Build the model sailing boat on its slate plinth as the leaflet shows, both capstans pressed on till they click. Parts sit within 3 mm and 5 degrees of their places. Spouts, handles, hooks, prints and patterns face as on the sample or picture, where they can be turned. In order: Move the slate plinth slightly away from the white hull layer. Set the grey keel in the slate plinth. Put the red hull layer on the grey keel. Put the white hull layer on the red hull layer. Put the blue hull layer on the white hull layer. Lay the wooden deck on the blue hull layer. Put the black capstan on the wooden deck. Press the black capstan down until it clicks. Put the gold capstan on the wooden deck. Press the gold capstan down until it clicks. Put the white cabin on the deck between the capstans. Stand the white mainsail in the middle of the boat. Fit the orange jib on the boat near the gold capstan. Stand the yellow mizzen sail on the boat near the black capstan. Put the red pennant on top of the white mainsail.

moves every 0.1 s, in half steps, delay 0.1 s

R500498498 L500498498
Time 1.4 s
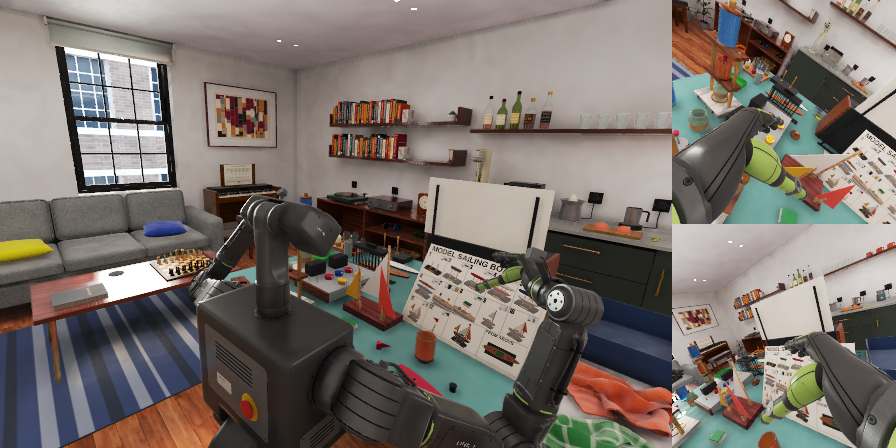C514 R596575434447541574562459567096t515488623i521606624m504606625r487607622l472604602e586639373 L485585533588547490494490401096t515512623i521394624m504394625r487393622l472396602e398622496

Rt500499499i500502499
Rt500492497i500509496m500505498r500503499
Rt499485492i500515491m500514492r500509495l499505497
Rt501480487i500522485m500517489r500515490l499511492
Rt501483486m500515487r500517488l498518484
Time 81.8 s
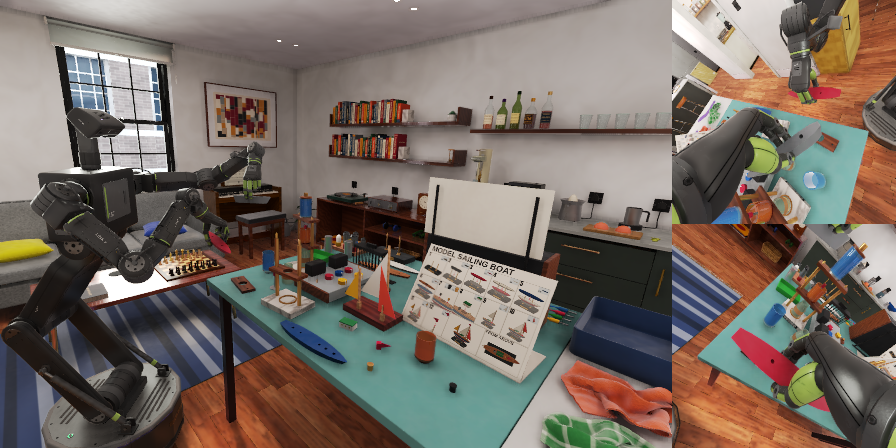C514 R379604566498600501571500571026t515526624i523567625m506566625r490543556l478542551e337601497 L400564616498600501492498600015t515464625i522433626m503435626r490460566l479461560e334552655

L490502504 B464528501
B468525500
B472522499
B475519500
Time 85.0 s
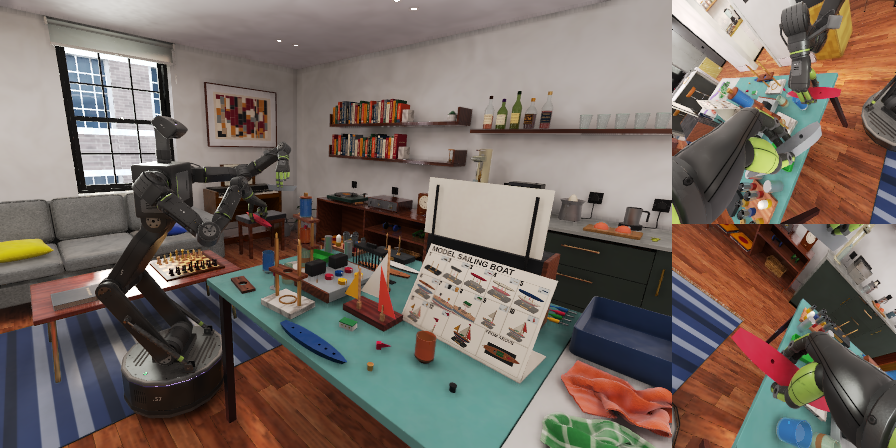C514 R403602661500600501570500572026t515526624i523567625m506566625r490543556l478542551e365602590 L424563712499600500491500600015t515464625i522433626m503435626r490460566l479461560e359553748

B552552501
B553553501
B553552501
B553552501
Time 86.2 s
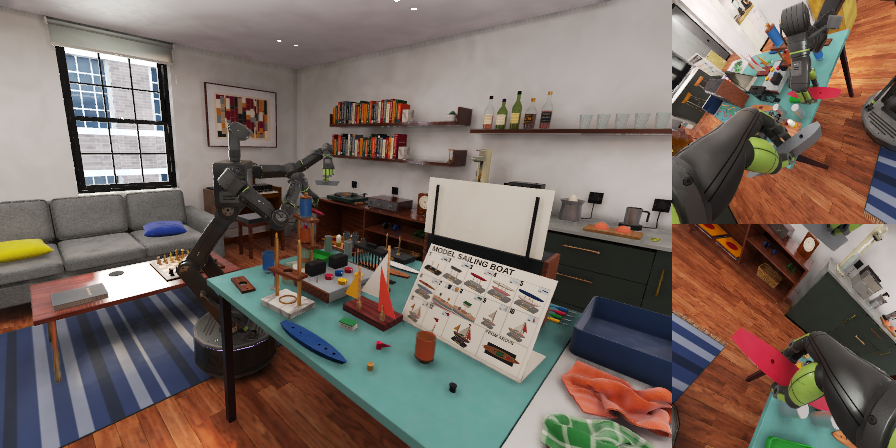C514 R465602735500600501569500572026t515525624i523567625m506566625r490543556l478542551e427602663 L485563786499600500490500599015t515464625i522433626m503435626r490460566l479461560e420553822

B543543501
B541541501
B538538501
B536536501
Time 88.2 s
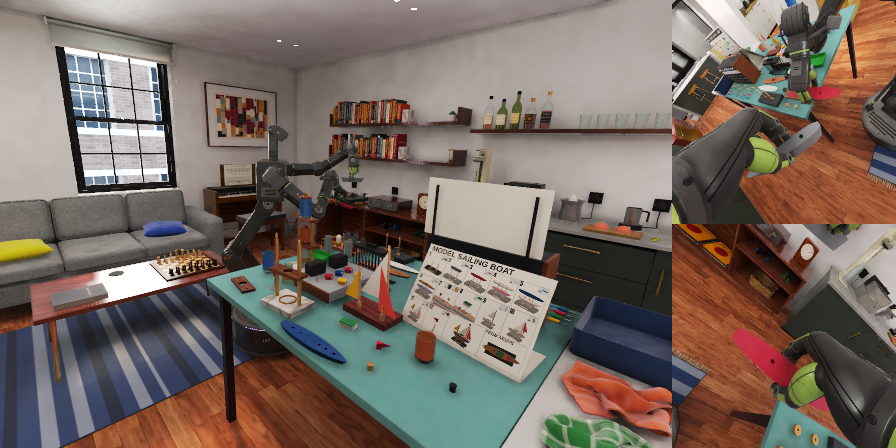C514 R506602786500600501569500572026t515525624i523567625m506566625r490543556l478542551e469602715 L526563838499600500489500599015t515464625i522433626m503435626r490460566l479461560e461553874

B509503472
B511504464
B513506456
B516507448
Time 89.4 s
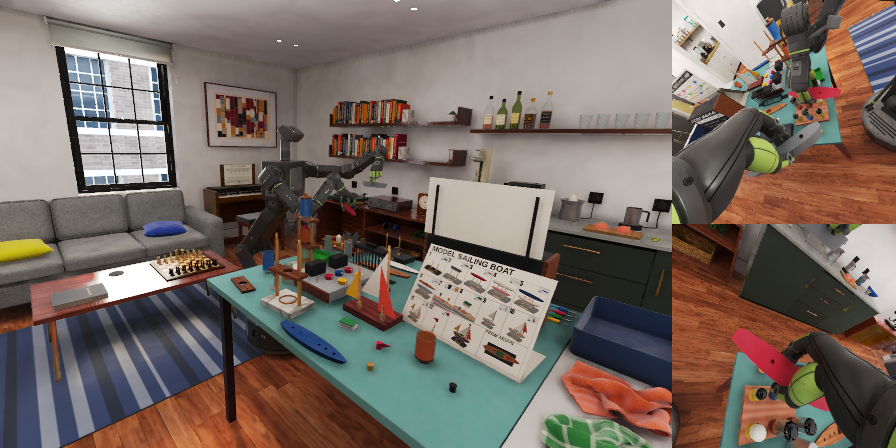C514 R520602738500600501595500532026t515525624i523567625m506566625r490543556l478542551e454602692 L562563774499600501537500593015t515464625i522433626m503435626r490460566l479461560e521553836

B524510420
B524510423
B524509423
B522508426
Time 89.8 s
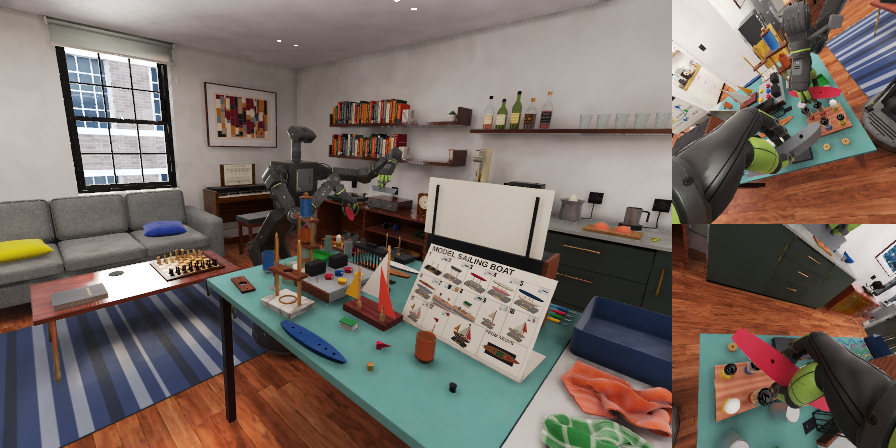C514 R521603712499600500600501508026t515525624i523567625m506566625r490543556l478542551e441602682 L572565738496600501557501582015t515464625i522433626m503435626r490460566l479461560e543553808

L458486492496510488500 B520507431
L461488494494514487500 B519507437
L465488499494514489500 B518507444
B515507450
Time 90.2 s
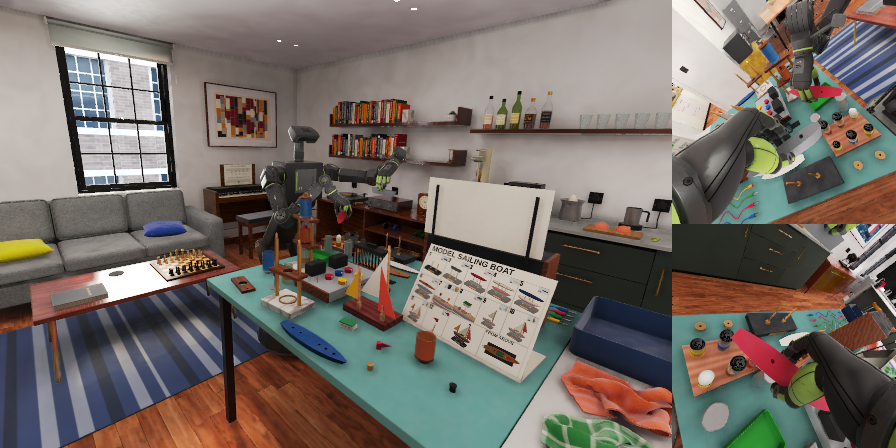C514 R511602691500600501599500487026t515525624i523567625m506566625r490543556l478542551e428602678 L566564705497600502573501569015t515464625i522433626m503435626r490460566l479461560e555554780

L470490503495510493500 B512505458
L466488505 B510504465
L466488505495510491500 B508503475
B505502484
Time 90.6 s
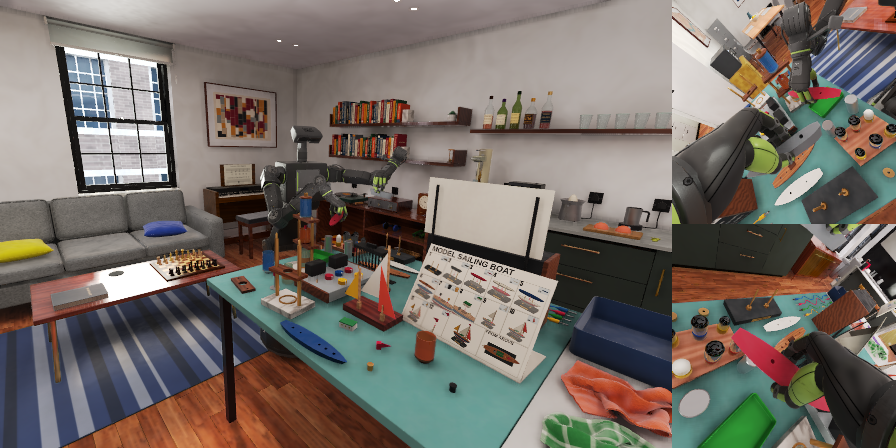C514 R505602678500600501596500474026t515525624i523567625m506566625r490543556l478542551e421602677 L560563685498600502582501557015t515464625i522433626m503435626r490460566l479461560e560554761

L473492506 B502501493
L473492506
hold
hold
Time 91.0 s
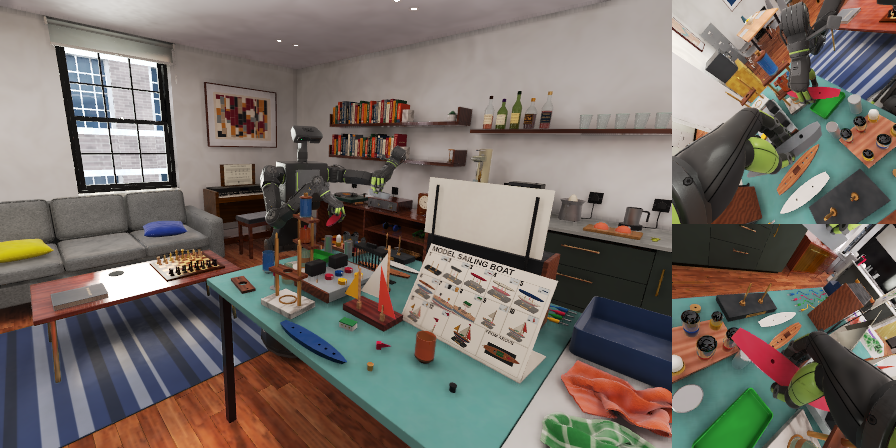C514 R503602676500600501596500471026t515525624i523567625m506566625r490543556l478542551e419602677 L558563681499600502584500554015t515464625i522433626m503435626r490460566l479461560e561554756

hold
hold
hold
hold
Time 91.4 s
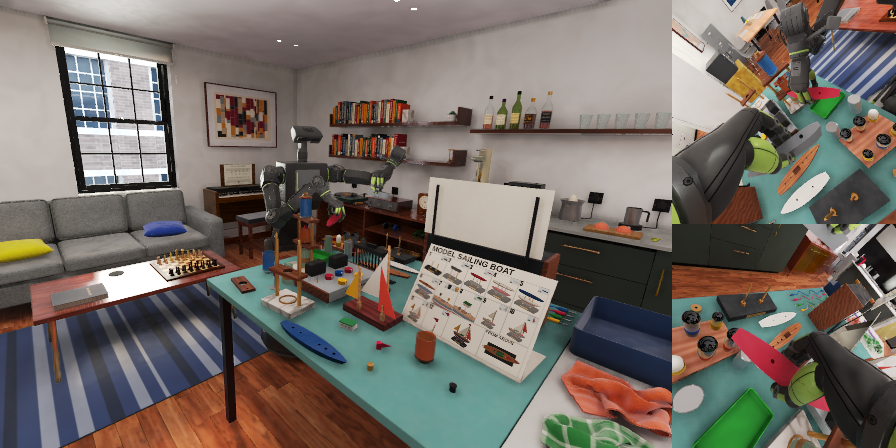C514 R503602676500600501596500471026t515525624i523567625m506566625r490543556l478542551e419602677 L558563681500600501584500554015t515464625i522433626m503435626r490460566l479461560e561554756

hold
R494500503 L481502507
L487516510495506495500
L498538514495504495500
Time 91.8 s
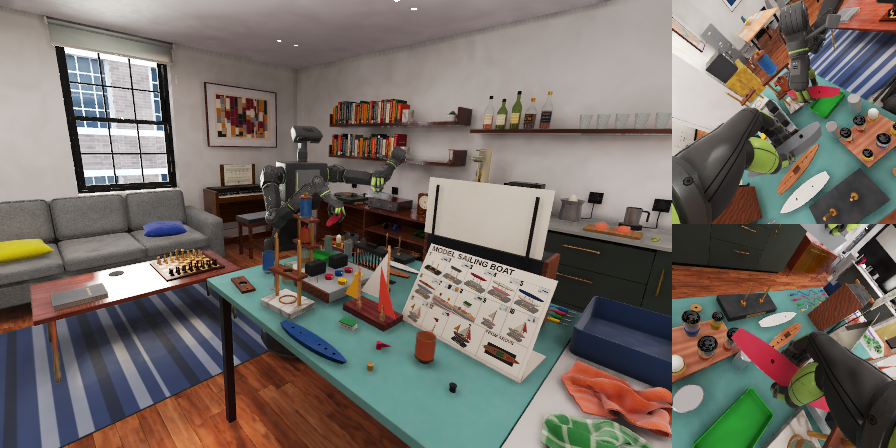C514 R502602676500600500596500471026t515525624i523567625m506566625r490543556l478542551e419602677 L559564681500600501584500554015t515464625i522433626m503435626r490460566l479461560e561554756

L511556519493502495500
L520572521493502495500
L524580523493500495500
L523580521493500495500
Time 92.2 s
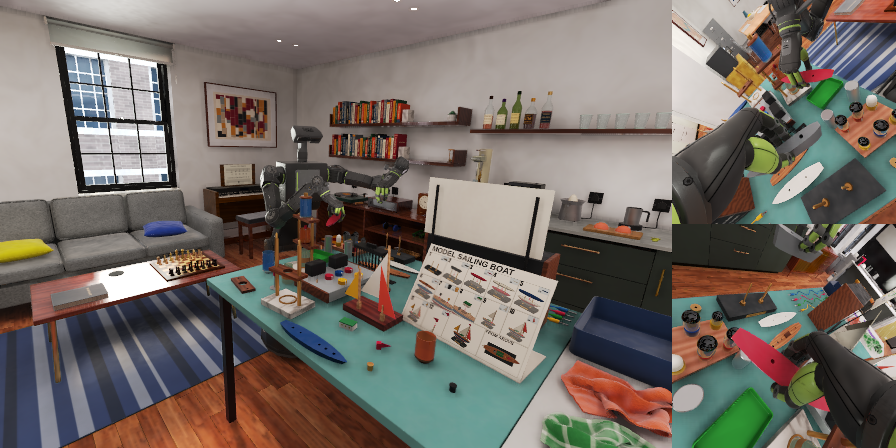C514 R503602676500600501596500471026t515525624i523567625m506566625r490543556l478542551e419602677 L566579685500600500582500557015t515464625i522433626m503435626r490460566l479461560e563562762

L523580521493500497500
L523578519493500497500
L521578517
L512572512495502495500e485510466
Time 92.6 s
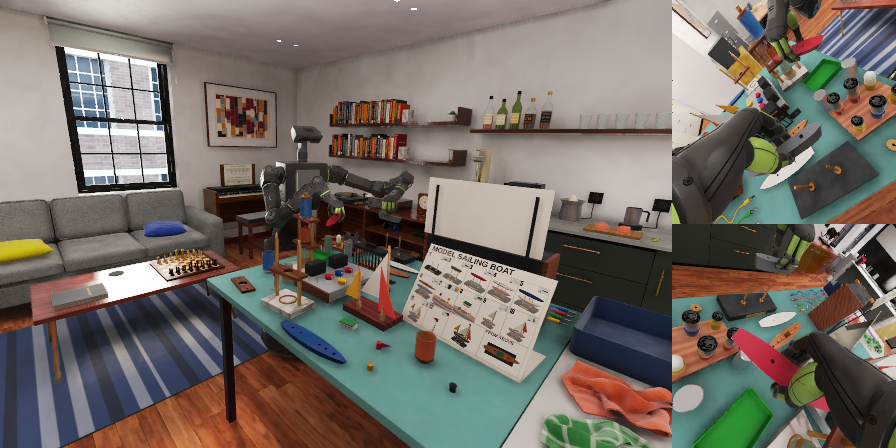C514 R503602676500600501596500471026t515525624i523567625m506566625r490543556l478542551e419602677 L576598689500600498580501561015t515464625i522433626m503435626r490460566l479461560e565572770

L501562508
L490540504493506495500
L477520497
L473502496
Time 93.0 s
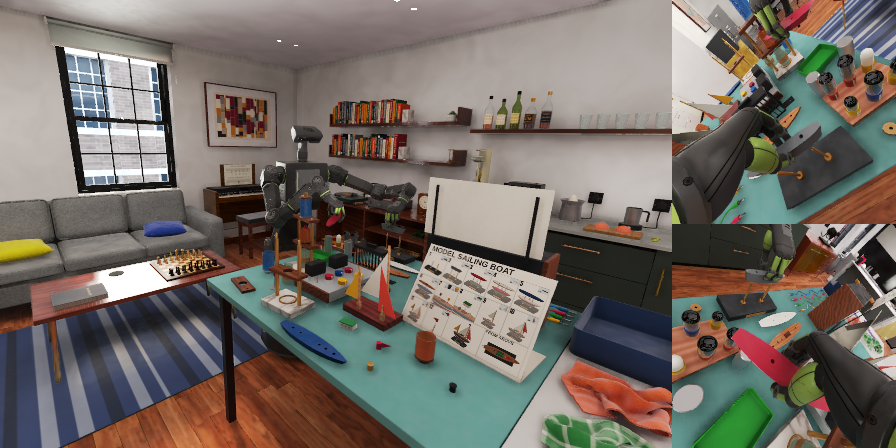C514 R503602676500600501596500471026t515525624i523567625m506566625r490543556l478542551e419602677 L581613691500600498578501562015t515464625i522433626m503435626r490460566l479461560e565576774

L473490494
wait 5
L473488494
hold
hold
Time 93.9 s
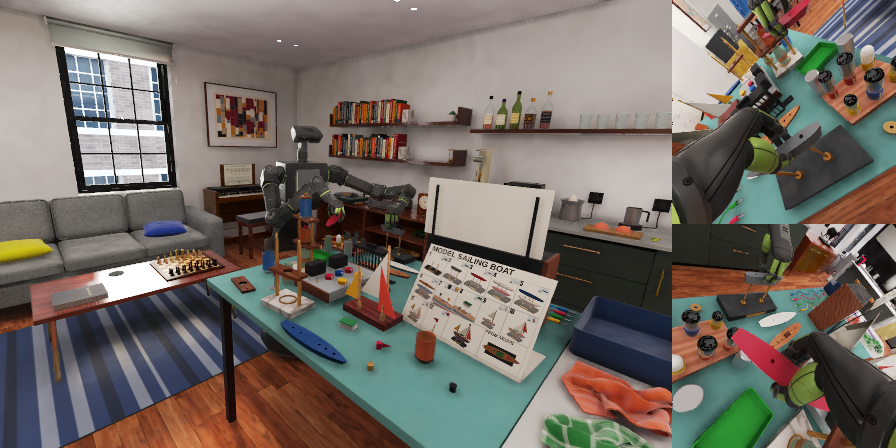C514 R503602676500600501596500471026t515525624i523567625m506566625r490543556l478542551e419602677 L581614691500600498578501562015t515464625i522433626m503435626r490460566l479461560e564577774

hold
L481486495
L485490496
L483494495493508495500
L479496493
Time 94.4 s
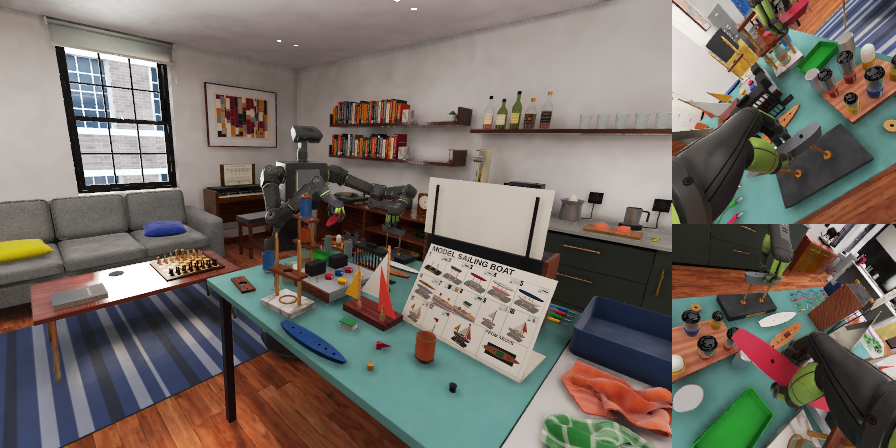C514 R503602676500600501596500471026t515525624i523567625m506566625r490543556l478542551e419602677 L582615691500600498578501562015t515464625i522433626m503435626r490460566l479461560e564577773

L475498494
L473500494
L472508492493510495500
L470516490
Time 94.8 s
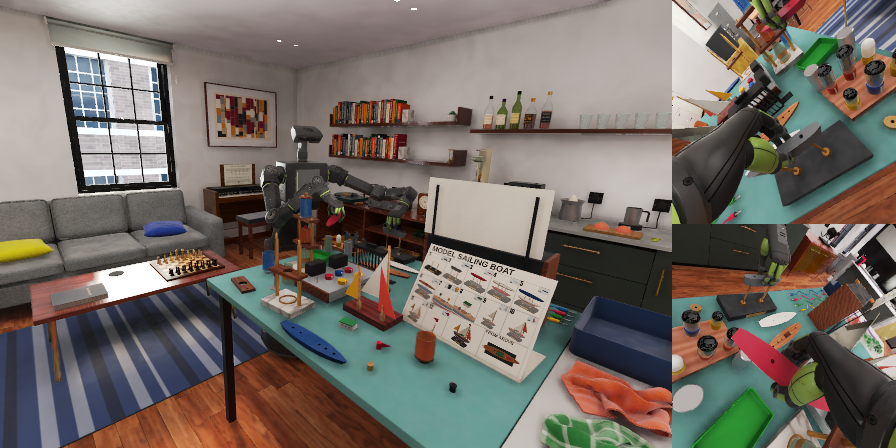C514 R503602676500600501596500471026t515525624i523567625m506566625r490543556l478542551e419602677 L583618691500600498578501563015t515464625i522433626m503435626r490460566l479461560e564578773

L470526490
L468532491
L468532489491512495500
L468530487
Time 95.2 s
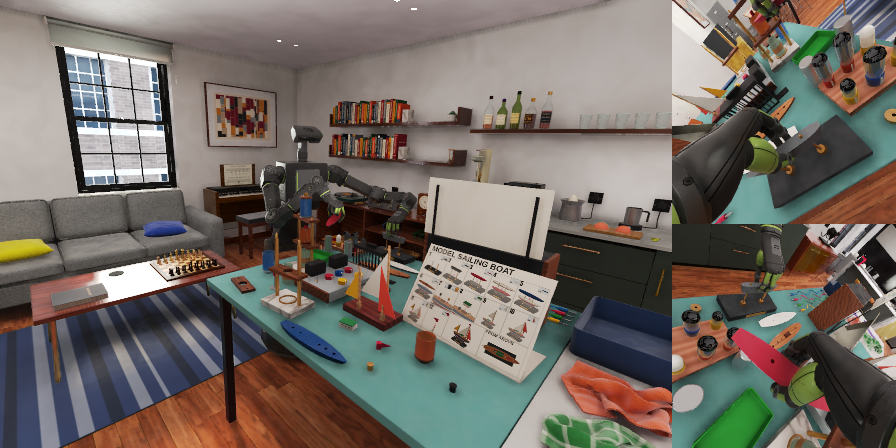C514 R503602676500600501596500471026t515525624i523567625m506566625r490543556l478542551e419602677 L583627691500600498578501563015t515464625i522433626m503435626r490460566l479461560e562582773

L466526487
L465520485491512493500
L465506483
L465492483
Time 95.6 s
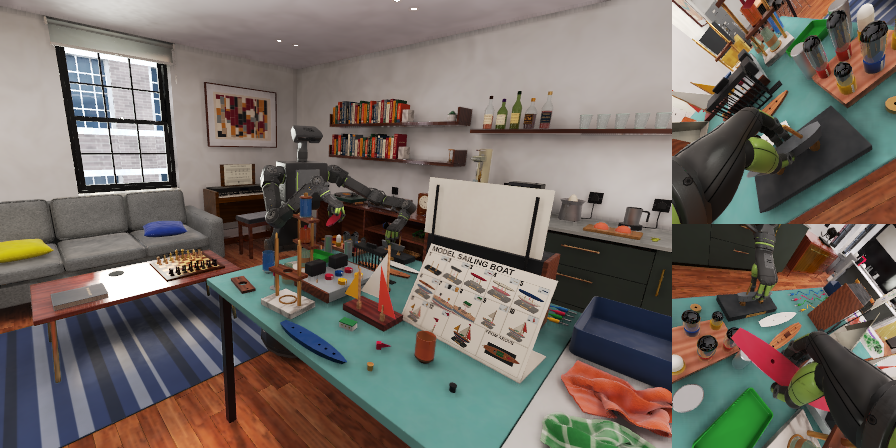C514 R503602676500600501596500471026t515525624i523567625m506566625r490543556l478542551e419602677 L583638691500600498578501563015t515464625i522433626m503435626r490460566l479461560e560586772

L465482483
hold
hold
hold
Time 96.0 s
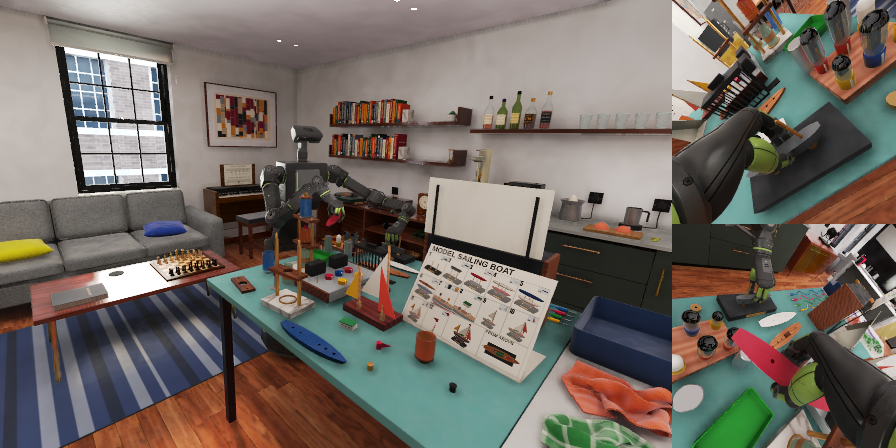C514 R502602676500600500596500471026t515525624i523567625m506566625r490543556l478542551e419602677 L583641691500600498578501563015t515464625i522433626m503435626r490460566l479461560e560586771

Lt500492498i500503500m500504499
L463472482489514496500t499500500i500501500m500501500
Lt500502500i500498500m500498500
Lt500504500i500496500m500496500
L465474483t500514499i500490499m500489499
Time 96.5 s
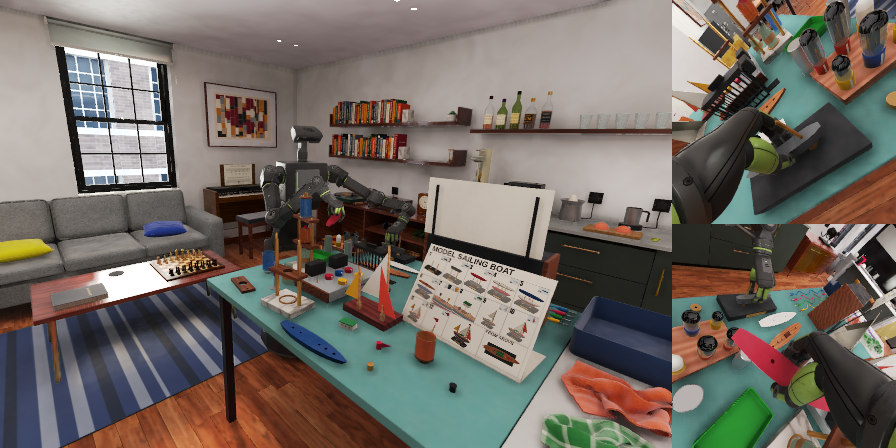C514 R503602676500600501596500471026t515525624i523567625m506566625r490543556l478542551e419602677 L583641691500600498578501562018t515466626i522432626m503433626r490460566l479461560e560586771

L465470483t500517498i500491499m502489499
L465460483t500511498i501497499m502496499
L465446485491512493500t500503499i501503500m502502500
L467426485i501504500m502504500
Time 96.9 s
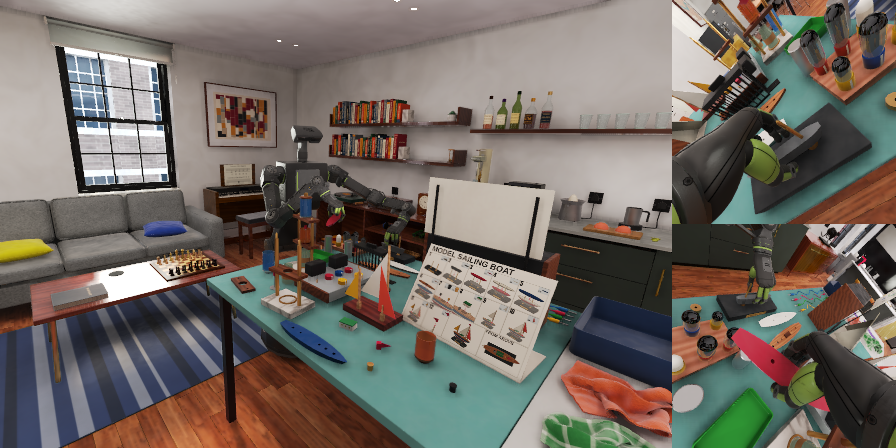C514 R503602676500600501596500471026t515525624i523567625m506566625r490543556l478542551e419602677 L583639691500600498578501562041t515481624i523424625m505424625r490460566l479461560e560586771

L468406487493510495500
L468396489e500450445
L468394491
L470388490493510495500
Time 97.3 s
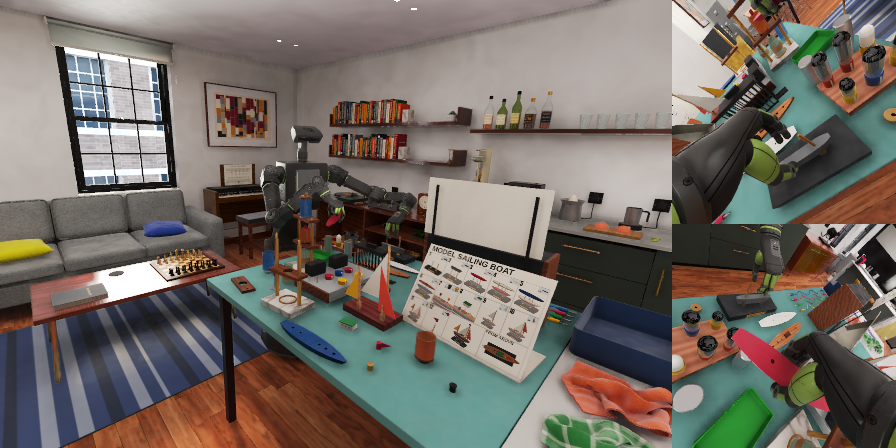C514 R503602676500600501596500471026t515525624i523567625m506566625r490543556l478542551e419602677 L583624691500600499578501563037t515479624i524428626m506427625r490460566l479461560e562582773

L468388491
L470392492
L471402494
L471424494495510493500
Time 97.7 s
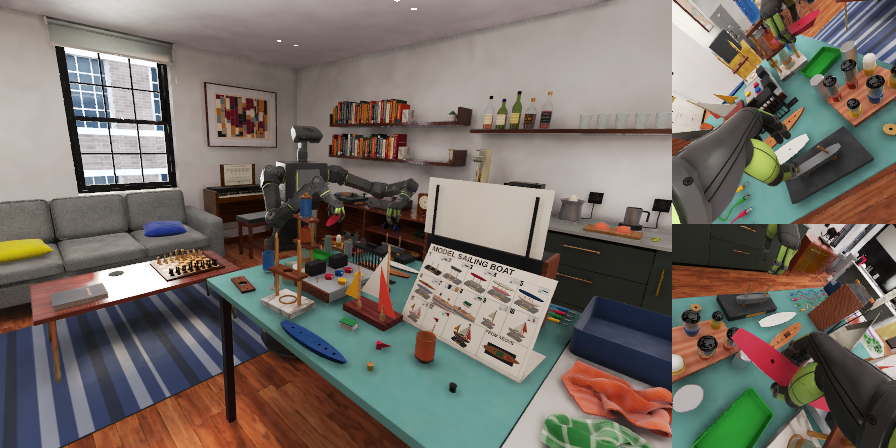C514 R503602676500600501596500471026t515525624i523567625m506566625r490543556l478542551e419602677 L583604691499600498578501563037t515479624i524428626m507427625r490460566l479461560e565574772

L471450494
L471470494
hold
hold
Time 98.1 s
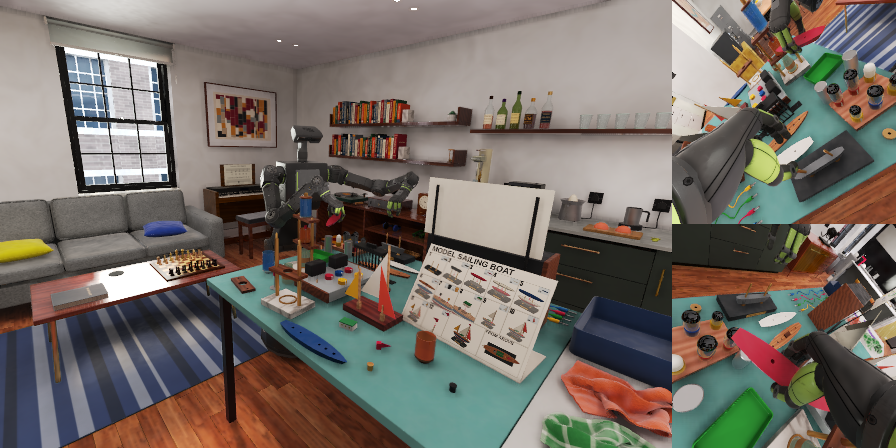C514 R503602676500600501596500471026t515525624i523567625m506566625r490543556l478542551e419602677 L583596691500600499578501563037t515479624i524428626m507427625r490460566l479461560e565569770

hold
hold
hold
L473488496
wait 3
B500500501
B500499505
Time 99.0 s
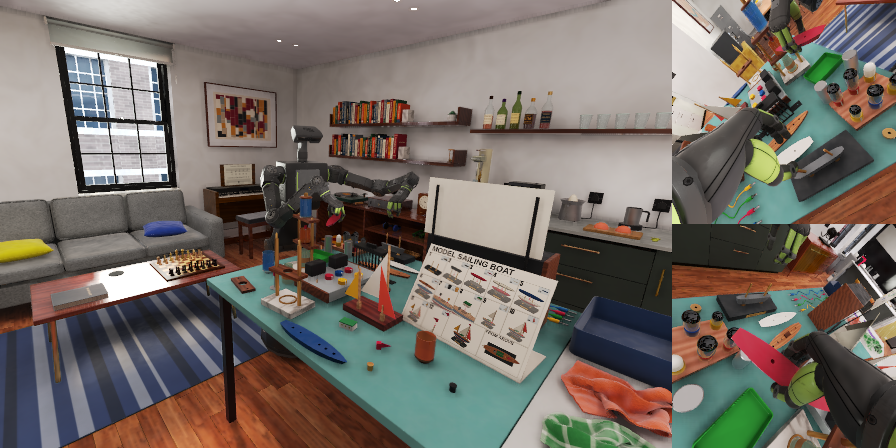C514 R503602676500600501596500471026t515525624i523567625m506566625r490543556l478542551e419602677 L583597691500600499578501563037t515479624i524428626m507427625r490460566l479461560e565569770

B500499512
B499498518
B499498523
B499497529
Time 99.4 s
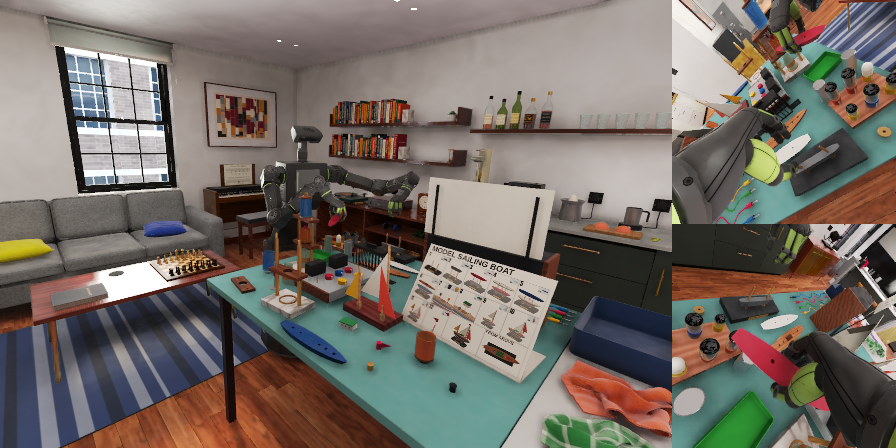C514 R505602677500600501596500474026t515525624i523567625m506566625r490543556l478542551e422602676 L585597695500600499576501565037t515479624i524428626m507427625r490460566l479461560e565569774

B500497535
B500496540
B499495546
B499495551
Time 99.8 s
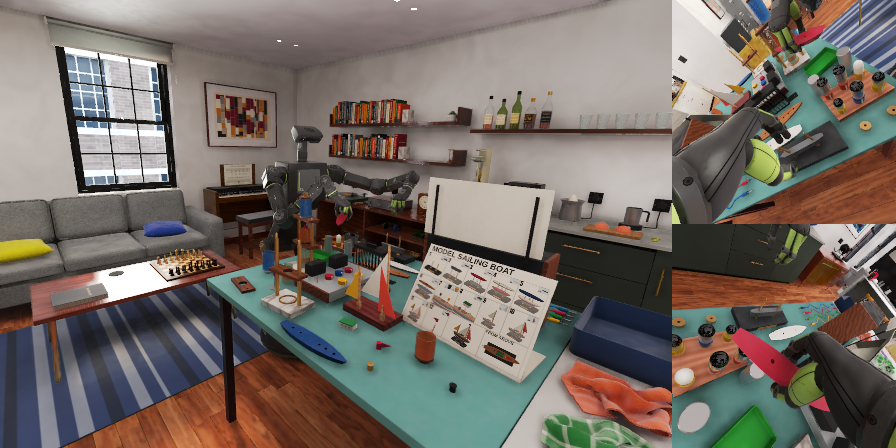C514 R513602684500600501599500484026t515525624i523567625m506566625r490543556l478542551e430602674 L591597710500600499569501573037t515479624i524428626m507427625r490460566l479461560e563569786

B499494555
B499494559
B498494564
B499493568
